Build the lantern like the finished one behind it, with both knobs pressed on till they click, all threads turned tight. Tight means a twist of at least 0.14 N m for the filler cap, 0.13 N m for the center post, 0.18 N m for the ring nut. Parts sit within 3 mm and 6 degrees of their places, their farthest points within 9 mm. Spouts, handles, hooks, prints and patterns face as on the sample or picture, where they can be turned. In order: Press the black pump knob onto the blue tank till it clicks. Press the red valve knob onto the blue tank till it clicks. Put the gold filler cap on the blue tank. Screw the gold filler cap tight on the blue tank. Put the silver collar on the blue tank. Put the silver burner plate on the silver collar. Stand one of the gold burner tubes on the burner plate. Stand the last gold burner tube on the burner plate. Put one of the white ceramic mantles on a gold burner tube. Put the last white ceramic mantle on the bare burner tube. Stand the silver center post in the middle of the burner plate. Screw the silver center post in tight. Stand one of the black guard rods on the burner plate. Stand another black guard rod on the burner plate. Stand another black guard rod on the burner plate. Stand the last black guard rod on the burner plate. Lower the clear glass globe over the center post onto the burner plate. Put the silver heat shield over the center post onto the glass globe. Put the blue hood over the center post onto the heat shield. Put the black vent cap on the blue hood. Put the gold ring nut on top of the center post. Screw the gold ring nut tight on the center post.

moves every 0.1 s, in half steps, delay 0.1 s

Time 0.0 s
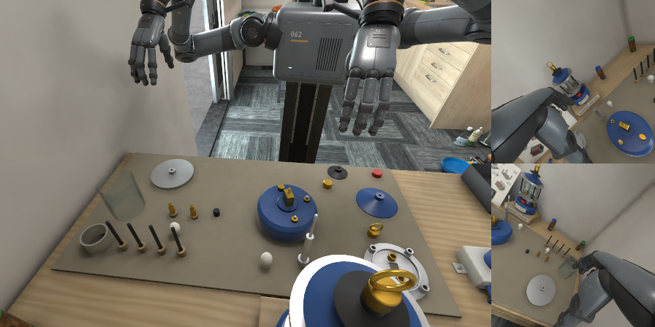C541 R439562418500600501474500403096t517487622i529606624m506607625r482607621e439573509 L548556351500600500525500597096t517513622i529394623m506393625r482393621e637530400

hold
B504500506
B515500521
L501502497 B527501540
R503504486 L504506488 B535502553
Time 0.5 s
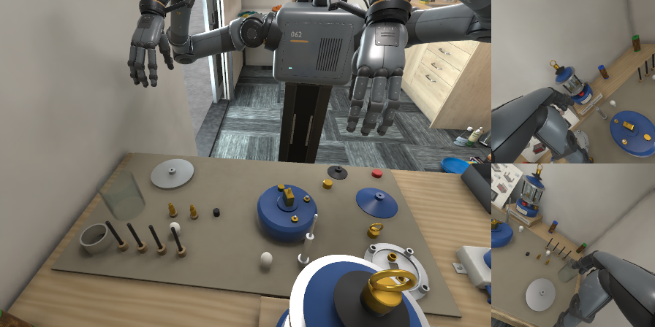C541 R441562412500600500477500403096t517487622i529606624m506607625r482607621e438573504 L552554348500600499522501598096t517513622i529394623m506393625r482393621e639530399

B535502552
B528501539
B515500519
L494490518
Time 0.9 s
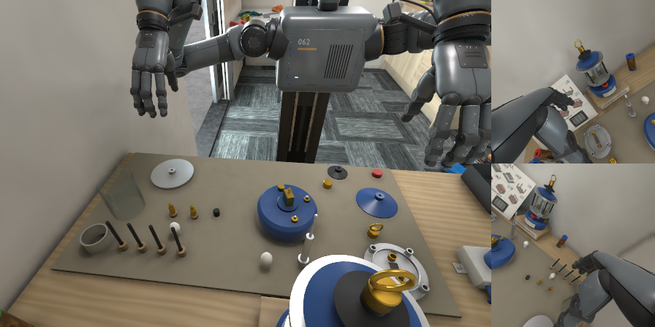C541 R454563378500600501492501400096t517487622i529606623m506607625r482607621e436573471 L573557330500600501508499600096t517513622i529394623m506393625r482393621e651530397

R492496520
R495496513 L494492511
hold
hold
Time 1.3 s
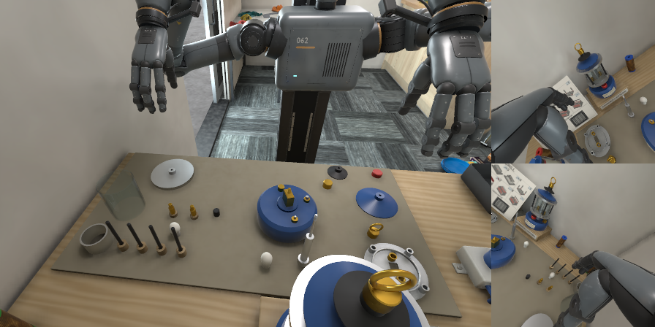C541 R452562382500600500491500400096t517487622i529606623m506607625r482607621e436573470 L570555334500600499508501600096t517513622i529394623m506393625r482393621e651530397

hold
hold
hold
hold
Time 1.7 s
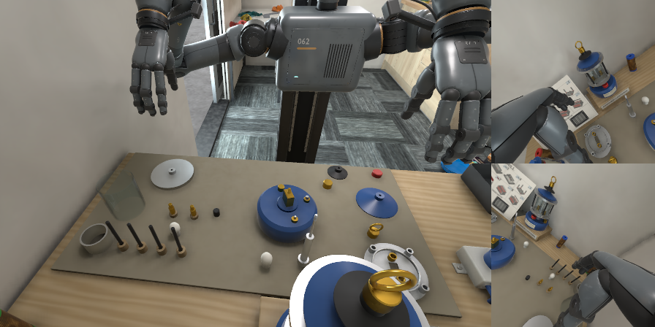C541 R453562380500600501491501400096t517487622i529606623m506607625r482607621e436573470 L571556332500600500508500600096t517513622i529394623m506393625r482393621e651530397

hold
hold
Rr501487502
Rr503461495
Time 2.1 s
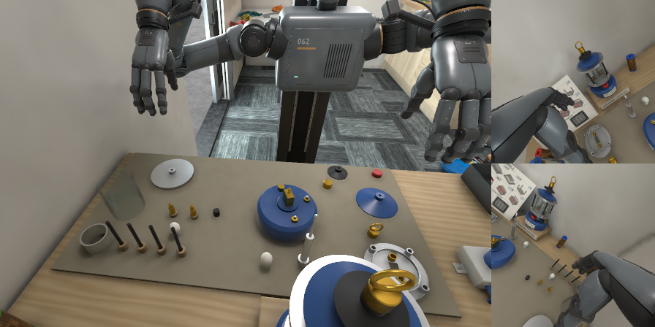C541 R453562380500600501491501400096t517487622i529606623m506607625r482607621e436573470 L571556332500600500508500600096t517513622i529394623m506393625r482393621e651530397

Rr505439469
Rr504448451
Rr502473456
hold
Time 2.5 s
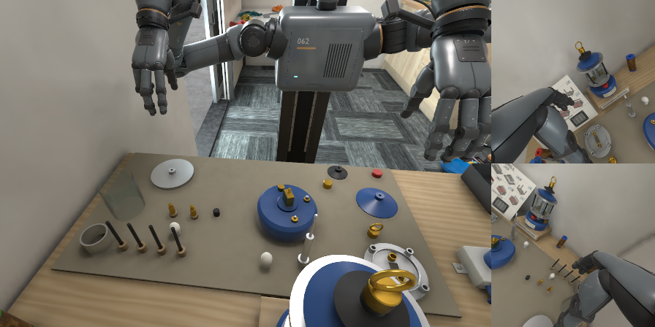C541 R453562380500600500491500400096t517487622i529606623m506607625r487542585e436573470 L571555333500600500508500600096t517513622i529394623m506393625r482393621e651530397

Rr500499492
Rt500501500i500499500m500499500r500501494
R507512494500496500500t500506502i499494501m500493500
R515528484500492500500t500512502i499489501m500488500
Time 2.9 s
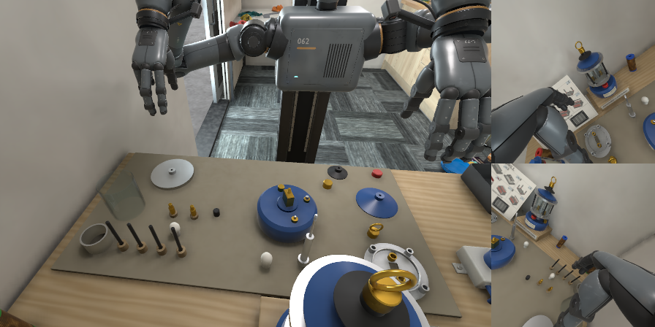C541 R453563380500600500492500400096t517487622i529605624m506606625r487540568e436573470 L571555333500600500508500600096t517513622i529394623m506393625r482393621e651530397

R522546472500488500500t500514502i499486501m500488500
R529562465500484500500t500511500i499488500m500488500
R536574459500480500500t500509499i499488500m500488500
R539578454498478500500t500508499i499489500m500488500
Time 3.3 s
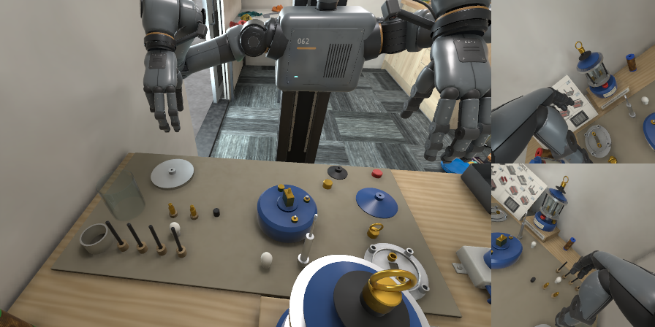C541 R458574374500600501502501400071t517503624i527589625m506591625r487541567e437575469 L571556333500600500508500600096t517513622i529394623m506393625r482393621e651530397

R540580452498478500500t500512500i499488500m500488500
R540584452498478498500t500512500i499489500m500488500
R541582454500478498500t500511500i500495500m500495500
R541582454500478500500t500503500i500496500m500495500
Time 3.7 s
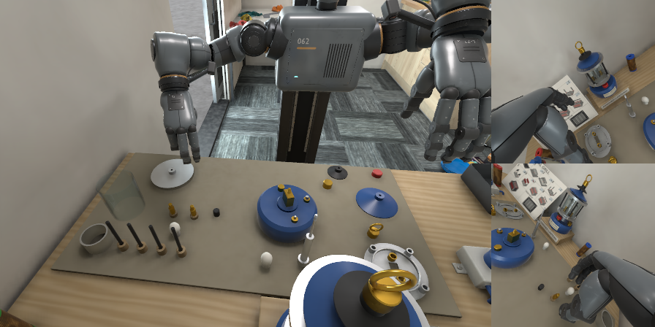C541 R467592364500600501519501402044t517515624i526575625m506576625r487541567e438579466 L571556333500600500508500600096t517513622i529394623m506393625r482393621e651530397

R537584455498478500500t500502500
R534586460498480498500m500499500
R526582470498486498500t501514497i499492498m500493498r500500498
R516578480498492500500t500502500i500501500m500499500r500499500
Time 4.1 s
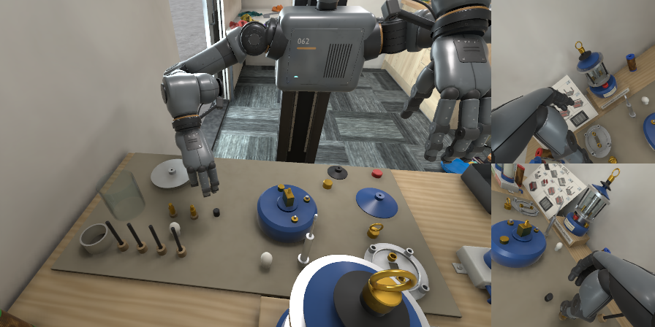C541 R475610355500600501534501406038t517519624i526573625m506574625r487541567e441584460 L571556332500600500508500600096t517513622i529394623m506393625r482393621e651530397

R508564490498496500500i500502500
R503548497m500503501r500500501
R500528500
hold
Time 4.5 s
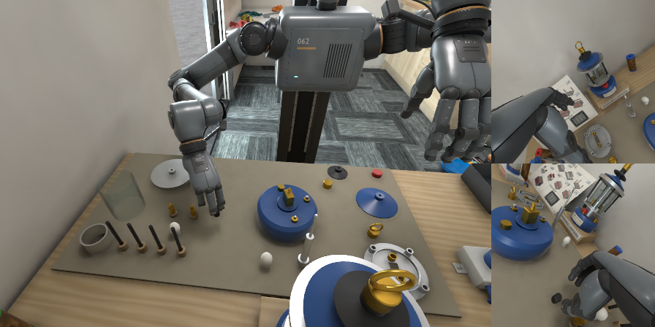C541 R476623353500600500536500407036t517521624i526573625m506573625r487540567e443589459 L571555333500600500508500600096t517513622i529394623m506393625r482393621e651530397

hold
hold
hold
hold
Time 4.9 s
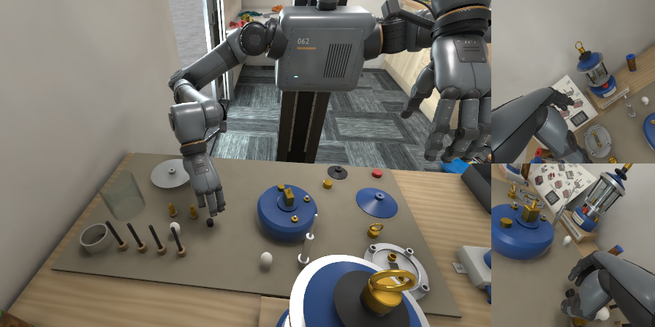C541 R476623353500600500536500407036t517520624i526573625m506573625r487540567e444590460 L571556333500600500508500600096t517513622i529394623m506393625r482393621e651530397

hold
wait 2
R493500487
R488500472
R482500459
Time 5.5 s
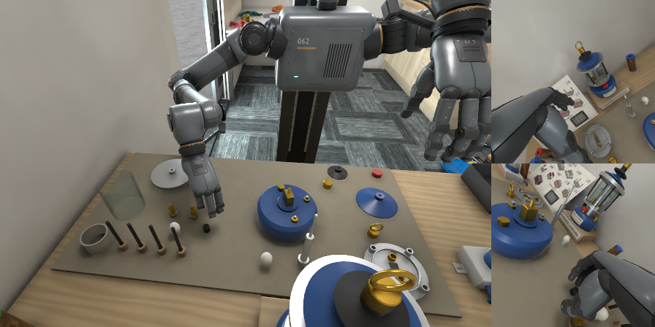C541 R475623351500600500536500407036t517520624i526573625m506573625r487540567e444590459 L571555333500600500508500600096t517513622i529394623m506393625r482393621e651530397

R480500455
R481498461
R486498473
R493498487
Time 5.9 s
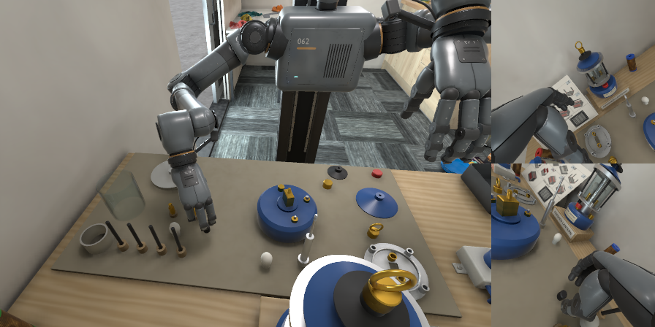C541 R471623342500600500536500407036t517520624i526573625m506573625r487540567e445589451 L571556332500600500508500600096t517513622i529394623m506393625r482393621e651530397

hold
hold
R500500500
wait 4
R502516502
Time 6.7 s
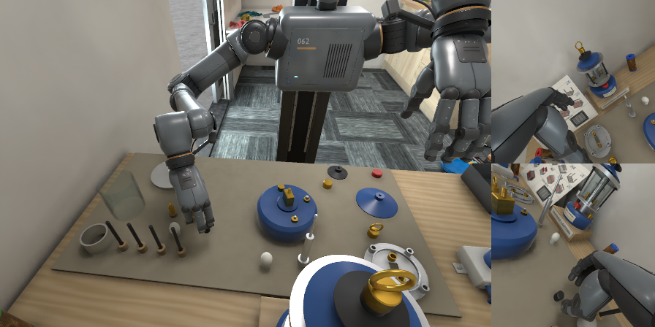C541 R471623341500600500536500407036t517520624i526573625m506573625r487540567e446589450 L571556332500600500508500600096t517513622i529394623m506393625r482393621e651530397

R504532501
R502542502
R502542502t500503500i500498500m500497500
R502534502t500506499
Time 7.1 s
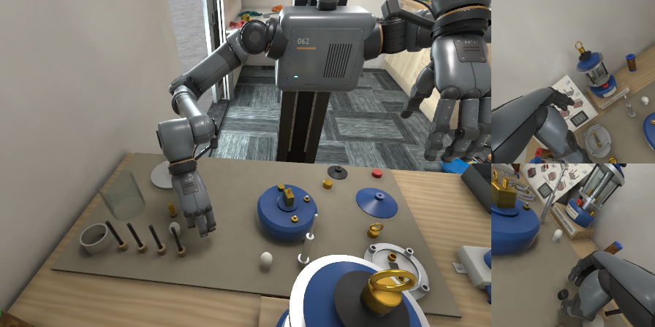C541 R471629341500600500536500407036t517520624i526573625m506573625r487540567e447591450 L571556333500600500508500600096t517513622i529394623m506393625r482393621e651530397

R500524500t501520495i499491498m500491497r500500498
R500514500t500503500i500499500m500499500r500499500
Rt501512497i499493499m500493498r500500498
Rt499490502i500503501m500503501r500500501
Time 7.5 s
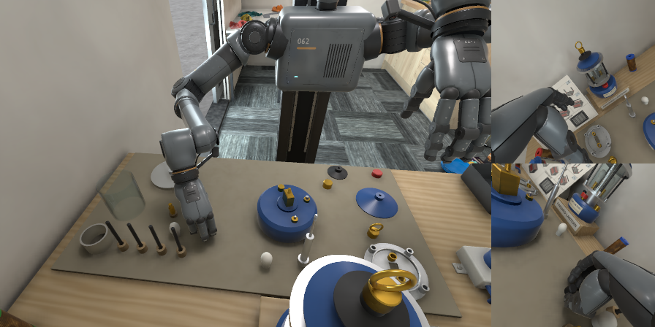C541 R471635341500600500536500407017t517533621i525567623m506567623r487540566e448593451 L571556333500600500508500600096t517513622i529394623m506393625r482393621e651530397

Rt499496502i500500501m500499501
Rt499497502i500498501m500498501
hold
Rt500505500i499494500m500495500
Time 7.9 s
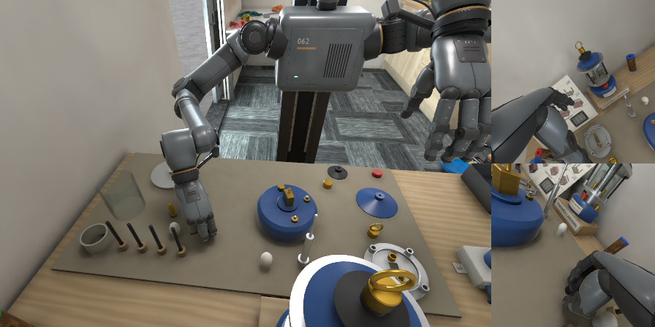C541 R471635341500600500536500407023t516528624i525568625m506566624r487540566e448593451 L571556333500600500508500600096t517513622i529394623m506393625r482393621e651530397

Rt500505500i499494500m500496500
Ri499494500m500496500
Rt500504500i499494500m500495500
Rt500499500i500499499
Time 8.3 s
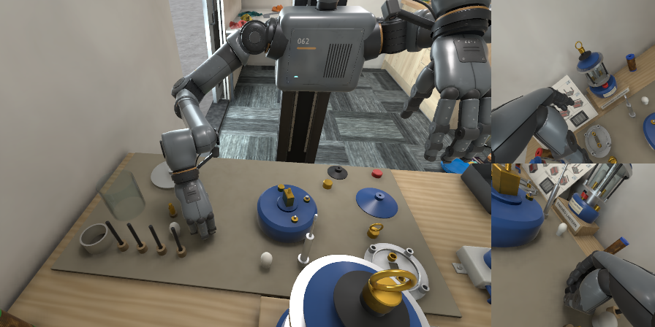C541 R471635341500600500536500407013t516532624i525561625m506561624r487540566e448593451 L571556333500600500508500600096t517513622i529394623m506393625r482393621e651530397

Rt501511497i499493498m500497499
Rt504531487i499484494m500489494r500500498
Rt507545475i498477490m500482489r500500497
Rt506537481i498480491m500484491
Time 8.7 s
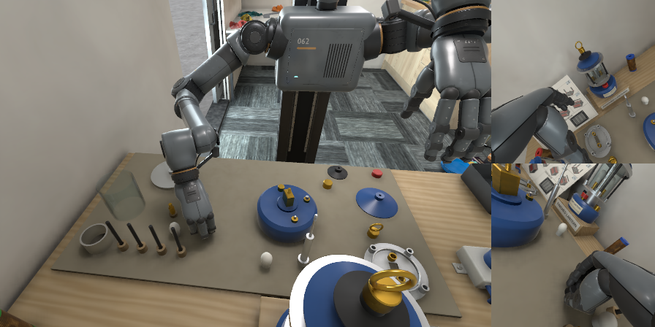C541 R471635341500600500536500407009t516534623i525560625m506559624r487540566e448593451 L571556333500600500508500600096t517513622i529394623m506393625r482393621e651530397

Rt507534483r500500497
Rr500500497
hold
Rr500500497
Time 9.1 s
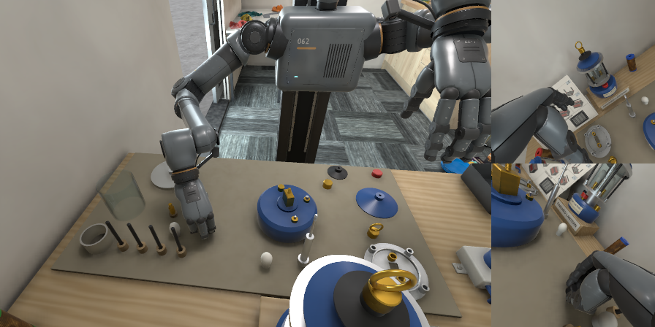C541 R471635341500600500536500407007t514536623i525559625m506560624r487540562e448593451 L571556333500600500508500600096t517513622i529394623m506393625r482393621e651530397

hold
hold
R506478501500498500500r500501498
R516458500500494500500
R545448498500484500500
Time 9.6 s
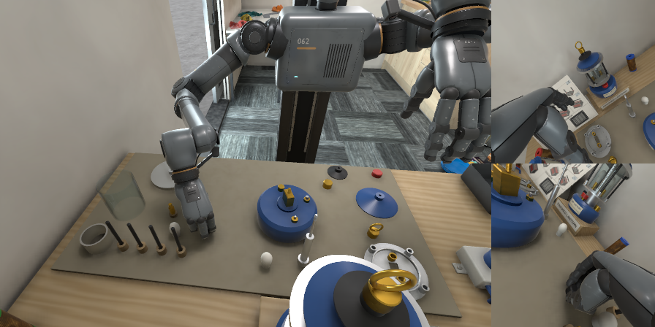C541 R472633341500600500537500407007t515536623i525559625m506560624r487541559e447593451 L571556332500600500508500600096t517513622i529394623m506393625r482393621e651530397

R575450497500476500500t509533483r500501498
R595452495500470500500
R602456495500466500500
R602456495500466500500i498479491m500483490r500501500
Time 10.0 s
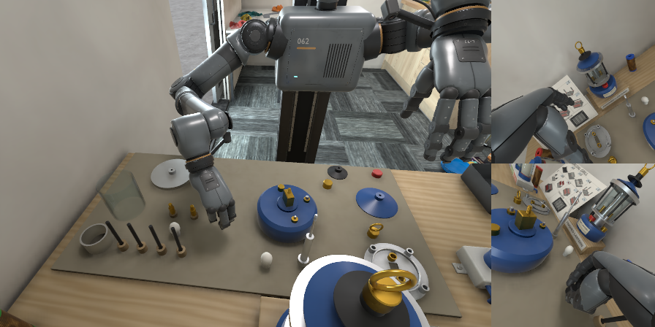C541 R486623341500600500551500414007t516536623i525560625m506560624r487542557e448590444 L571555333500600500508500600096t517513622i529394623m506393625r482393621e651530397

R602454496500466500500t507534482i498478490m500482490
R603454495502466500500
R602456496502468500500t508536481m500481490
R595462495500470500500t508537480i498477489m500481489
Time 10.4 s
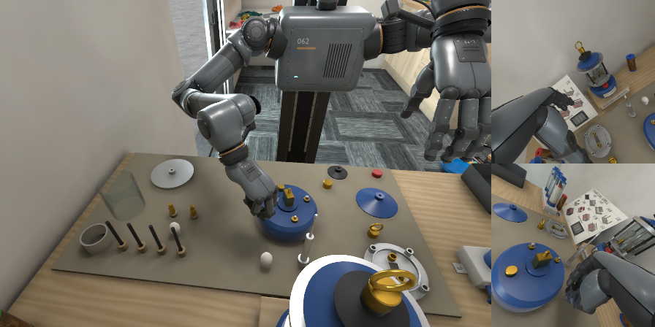C541 R508613339500600500571500430007t516536623i525560625m506559624r486543557e454588432 L571555333500600500508500600096t517513622i529394623m506393625r482393621e651530397

R583474496500472500500t508537479
R555500498500482498500t509538479i498476489m500480489
R525524501500492498500t509539478m500480488
R506522501t509540477i498475488m500479487
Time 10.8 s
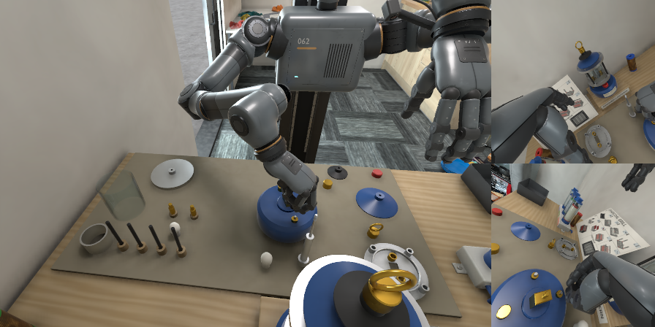C541 R526608338500600500584501445007t516536623i525560625m506559624r486543557e461587422 L571556332500600500508500600096t517513622i529394623m506393625r482393621e651530397

Rt509541476
Rt509541475m500478487
Rt510542474i498474487
Rt510543474i498473487m500477486
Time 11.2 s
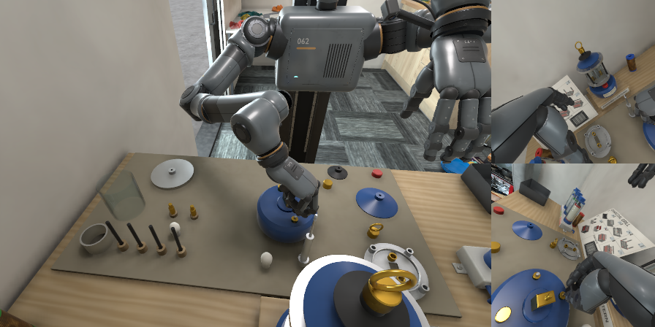C541 R527611338500600500584500446007t516536623i525560625m506559624r486543557e462588422 L571555333500600500508500600096t517513622i529394623m506393625r482393621e651530397

Rt510543473i498473486
Rm500476485
hold
hold
R500510500495500495500
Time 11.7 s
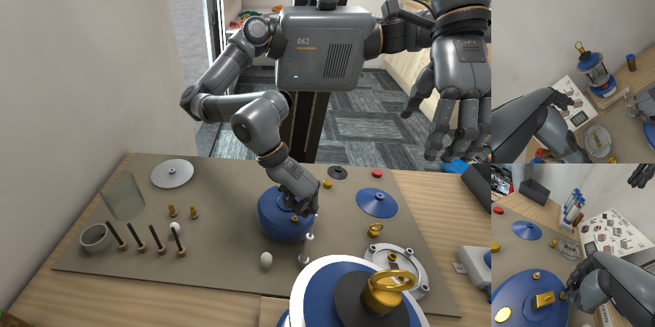C541 R527611338500600500584500446007t516536623i525559625m506559624r486543557e462588422 L571556333500600500508500600096t517513622i529394623m506393625r482393621e651530397

R498518500492500490500
R496520501494500491500
R496518501
R500518500500500498500
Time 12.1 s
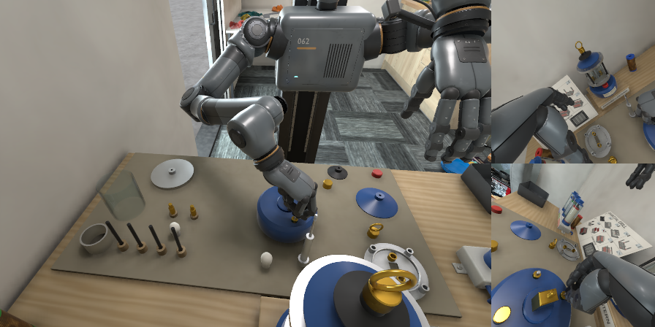C541 R526614338505600496584494446007t516536623i525559625m506559624r486543557e461591425 L571556333500600500508500600096t517513622i529394623m506393625r482393621e651530397

R502518500
hold
R500504500
hold
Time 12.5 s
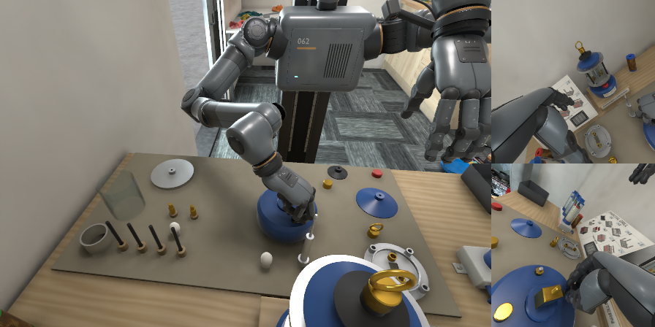C541 R526617338506600496584493446007t516536623i525559625m506559624r486543557e461592426 L571556332500600500508500600096t517513622i529394623m506393625r482393621e651530397

hold
R500506500
R500514500
R500520500
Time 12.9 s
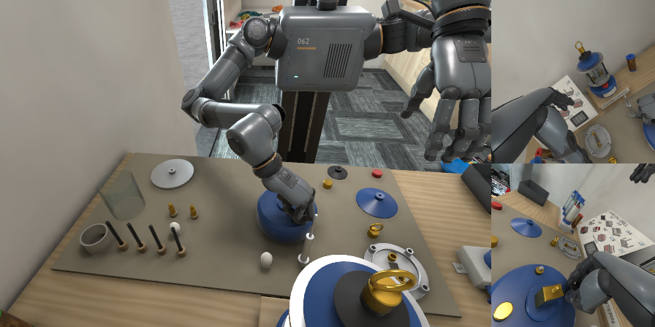C541 R526618338506600496584493446007t516536623i525559625m506559624r486543557e461592426 L571555333500600500508500600096t517513622i529394623m506393625r482393621e651530397

R500526502
R498534500
R498540500
R498538500t508544471i498474487m500478487
